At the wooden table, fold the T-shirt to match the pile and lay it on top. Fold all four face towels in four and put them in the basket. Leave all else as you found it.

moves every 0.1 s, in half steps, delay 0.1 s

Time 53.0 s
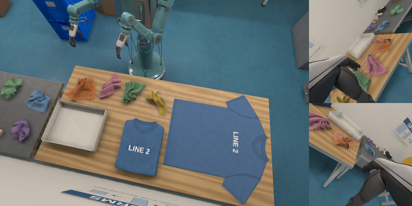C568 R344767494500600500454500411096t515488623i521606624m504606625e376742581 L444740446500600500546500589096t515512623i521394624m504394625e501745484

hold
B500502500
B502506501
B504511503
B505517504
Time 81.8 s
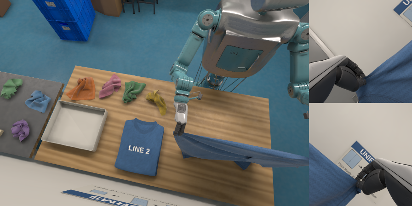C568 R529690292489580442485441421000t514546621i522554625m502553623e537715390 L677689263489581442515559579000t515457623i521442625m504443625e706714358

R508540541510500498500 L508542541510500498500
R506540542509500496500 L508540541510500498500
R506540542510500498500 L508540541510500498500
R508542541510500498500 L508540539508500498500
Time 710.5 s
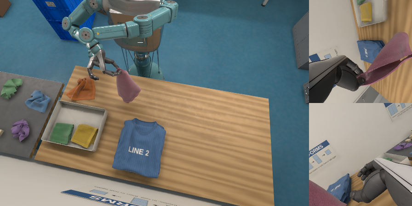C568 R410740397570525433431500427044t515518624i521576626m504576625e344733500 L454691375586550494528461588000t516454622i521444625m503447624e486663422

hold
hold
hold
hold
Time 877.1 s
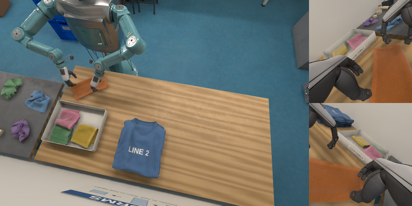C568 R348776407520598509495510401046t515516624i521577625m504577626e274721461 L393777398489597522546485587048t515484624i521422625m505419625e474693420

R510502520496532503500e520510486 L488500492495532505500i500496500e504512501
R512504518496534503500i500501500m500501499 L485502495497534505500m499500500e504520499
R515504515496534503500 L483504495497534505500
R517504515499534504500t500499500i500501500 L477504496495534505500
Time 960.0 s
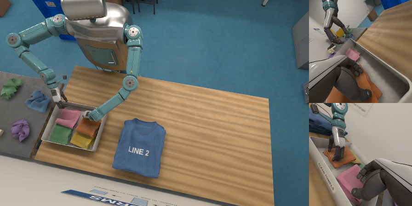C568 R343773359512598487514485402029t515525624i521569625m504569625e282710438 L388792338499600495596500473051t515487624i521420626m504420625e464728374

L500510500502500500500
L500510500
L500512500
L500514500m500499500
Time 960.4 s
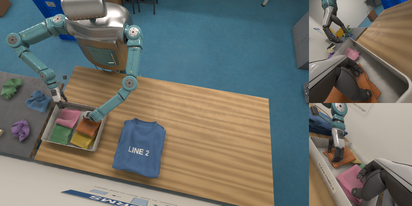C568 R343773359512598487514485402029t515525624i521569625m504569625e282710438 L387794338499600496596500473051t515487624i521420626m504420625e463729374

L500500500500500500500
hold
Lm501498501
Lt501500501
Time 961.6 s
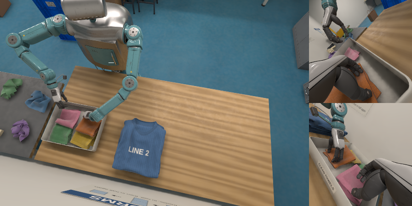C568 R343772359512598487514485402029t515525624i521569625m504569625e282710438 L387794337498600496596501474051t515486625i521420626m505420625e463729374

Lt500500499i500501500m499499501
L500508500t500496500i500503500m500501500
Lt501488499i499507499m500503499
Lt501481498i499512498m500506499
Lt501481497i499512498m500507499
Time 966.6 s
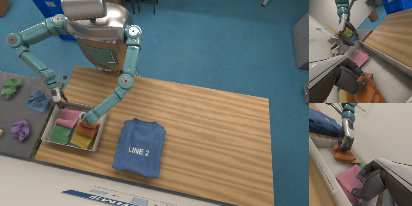C568 R343773359512598487514485402029t515525624i521569625m504569625e282710438 L387779330500600497596499473007t515461622i521440624m504438624e457721372

L496492480
L497494484498500498500
L498496488
hold
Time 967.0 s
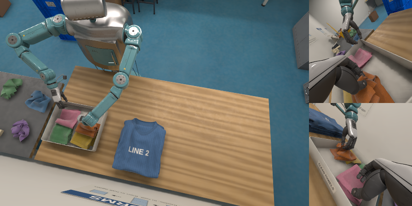C568 R343773359512598487514485402029t515525624i521569625m504569625e282710438 L386777326500600497596499473007t515461622i521440624m504438624e450718373

hold
hold
hold
L501502504
L502502510
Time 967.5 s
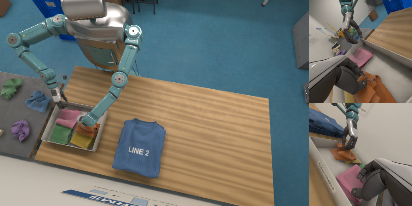C568 R343773359512598487514485402029t515525624i521569625m504569625e282710438 L386776325500600496596499473007t515461622i521440624m504438624e449718374

L505502515500500502500
L504502522
L505502524502502502500
L504504522e530502498
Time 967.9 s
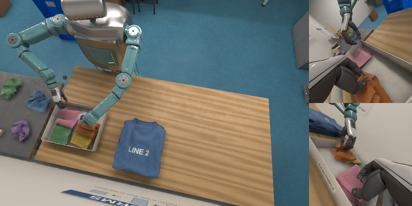C568 R343773359512598487514485402029t515525624i521569625m504569625e282710438 L386777328500600496596499473007t515461622i521440624m504438624e456720372

L504508520500500502500
L504510520
L504512520
L502514518
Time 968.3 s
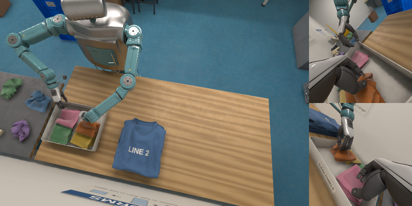C568 R343773359512598487514485402029t515525624i521569625m504569625e282710438 L387778333499600496596500473007t515461622i521440624m504438624e462721372

L501516516
L500516512
L502514508
L501510506
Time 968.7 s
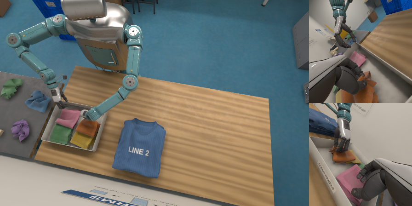C568 R343773359512598487514485402029t515525624i521569625m504569625e282710438 L387782336499600496596500473007t515461622i521440624m504438624e465723372

hold
hold
hold
L498504502
L499508506
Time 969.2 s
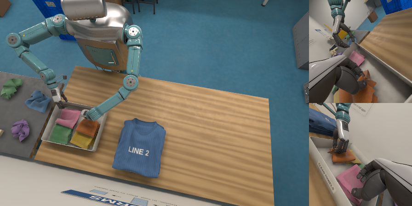C568 R343773359512598487514485402029t515525624i521569625m504569625e282710438 L388783337499600496596500473007t515461622i521440624m504438624e465724372

L502510508
L504512507
L501514506
L501516504
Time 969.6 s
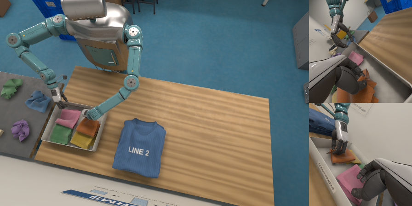C568 R343773359512598487514485402029t515525624i521569625m504569625e282710438 L388785338499600496596500473007t515461622i521440624m504438624e466725373

L500514500500500498500
L501512494
L500512490
L500510488
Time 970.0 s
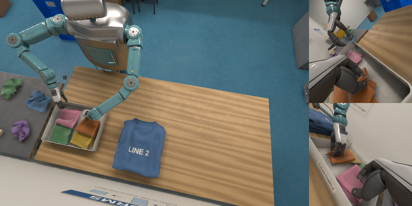C568 R343773359512598487514485402029t515525624i521569625m504569625e282710438 L388788338499600496596500473007t515461622i521440624m504438624e465727373

L500506488500502500500
L497504486500506500500
L497504484500506500500
L499502484500506500500
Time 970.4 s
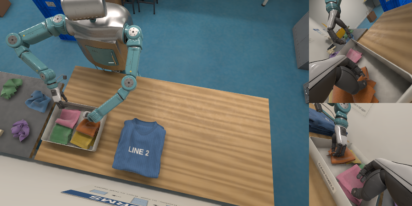C568 R343773359512598487514485402029t515525624i521569625m504569625e282710438 L388789335499600496596500471007t515461622i520440624m504438624e461727374

L499500486
L500500488498504500500
L500500490498504500500
L498500492
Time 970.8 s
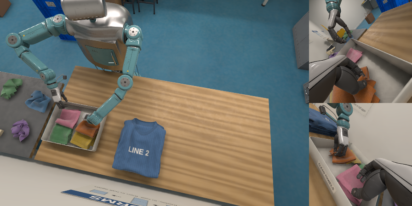C568 R343773359512598487514485402029t515525624i521569625m504569625e282710438 L387790332499600496595500468007t515461622i520440624m504438624e456726374

hold
hold
hold
L501500504
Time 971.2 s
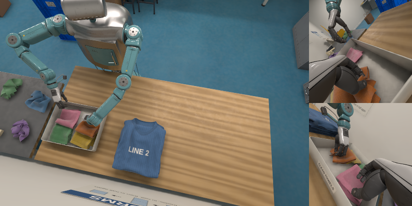C568 R343773359512598487514485402029t515525624i521569625m504569625e282710438 L387790331499600496594500467007t515461622i520440624m504438624e454726375

L500498508
L498498513500496500500
L500498518502494500500
L500498520502494500500
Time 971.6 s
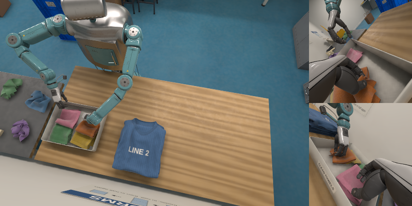C568 R343773359512598487514485402029t515525624i521569625m504569625e282710438 L387789333499600496595500468007t515461622i520440624m504438624e456727374

L498498521500496500500e527498495
L498500521500496500500
L498500521
L498502521
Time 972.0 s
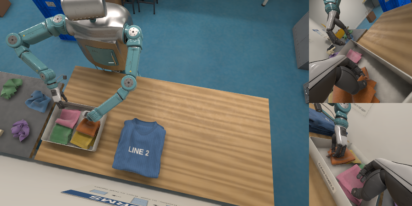C568 R343773359512598487514485402029t515525624i521569625m504569625e282710438 L387789337499600496596500471007t515461622i520440624m504438624e462727373

L496504523500498500500i500510497
L496508521
L497510517t502487495
L498512509m501503499
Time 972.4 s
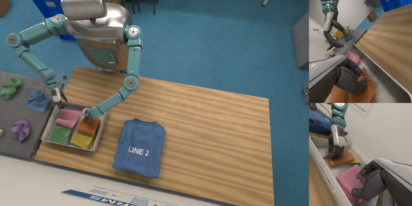C568 R343773359512598487514485402029t515525624i521569625m504569625e282710438 L386790342499600496596500473007t515461622i521441624m504438624e466728373

L498512502
L500510500
L500508500
L500506500
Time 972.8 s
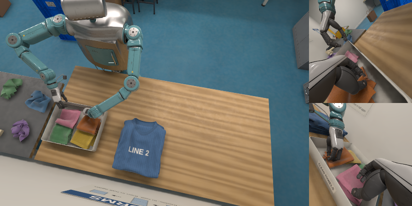C568 R343773359512598487514485402029t515525624i521569625m504569625e282710438 L386792343499600496596500473007t516461622i521441624m505438624e466729374

hold
Lt501491497i500506498m500502500
Lt500502500i500499500m500498501
Lt499512502i500492501m499494502
Lt499513502i500492501m499493501
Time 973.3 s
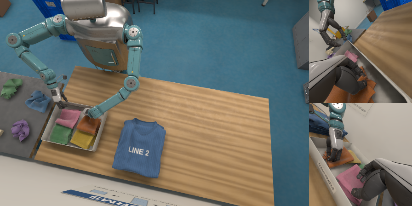C568 R343773359512598487514485402029t515525624i521569625m504569625e282710438 L386793343499600496596500473008t516462623i521440624m505438624e466729374

Lt499512502i500492501m499494501
Lt500505501i500497501m500495501
Lt500501500i500499500
Lt500501500i500499500m500496501
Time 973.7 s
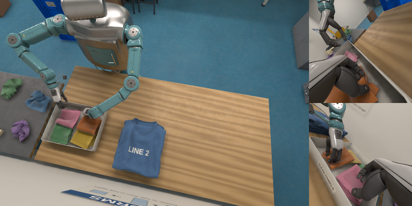C568 R343773359512598487514485402029t515525624i521569625m504569625e282710438 L386793343499600496596500473029t515475625i521431626m504431625e466729374

Lt500503499i500497499m500494500
Lt500503500i500497500m500494500
hold
Lt500503500i500497500m500495500
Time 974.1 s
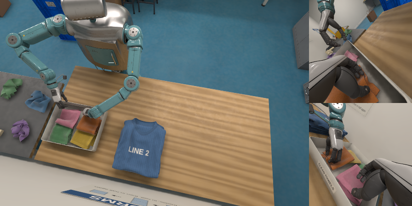C568 R343773359512598487514485402029t515525624i521569625m504569625e282710438 L386793343499600496596500473035t515477624i521429625m504426625e466729374

Lt500505500i500496500m501494500
Li500496500m501494500
hold
Lt500503500i500497500m500497500
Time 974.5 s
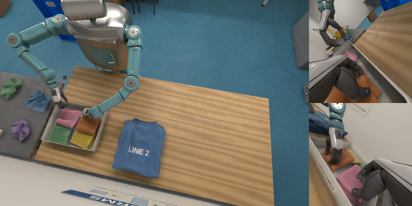C568 R343773359512598487514485402029t515525624i521569625m504569625e282710438 L386793343499600496596500473044t515482624i521425626m505421625e466729374

Lt500505500i500495500m500495500
hold
Lm499496500
Lm499498500
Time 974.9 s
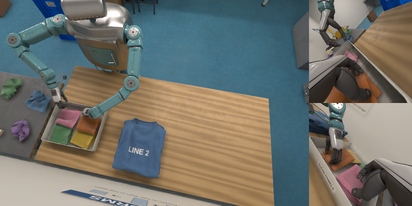C568 R343773359512598487514485402029t515525624i521569625m504569625e282710438 L386793343499600496596500473053t515486624i521420626m505416625e466729374

L500496500m499500500
L500490500m500501500
L500484500m500502500
L500482500m500503500
L500484500
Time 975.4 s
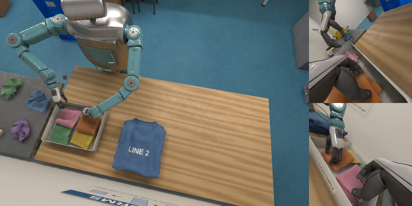C568 R343773359512598487514485402029t515525624i521569625m504569625e282710438 L386791343499600496596500473053t515487624i521420626m504417625e466728374

L500488500m500502500
hold
L500498500
hold
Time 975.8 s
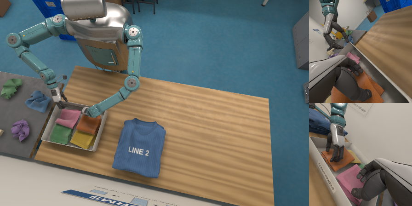C568 R343773359512598487514485402029t515525624i521569625m504569625e282710438 L386789343499600496596500473052t515487624i521420626m504419625e467727373

hold
L501502504502502500500
L500504508502504502500
L498508511502508502500
L498512511502508502500
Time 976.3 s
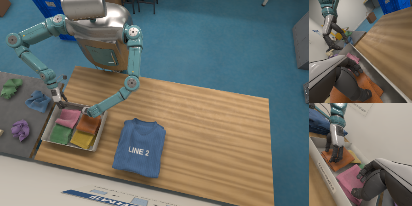C568 R343773359512598487514485402029t515525624i521569625m504569625e282710438 L386789344499600497596501471052t515487624i521420626m504419625e467728373

L498512509502506502500
L499512504502504500500
L500510502
L500508500500502500500
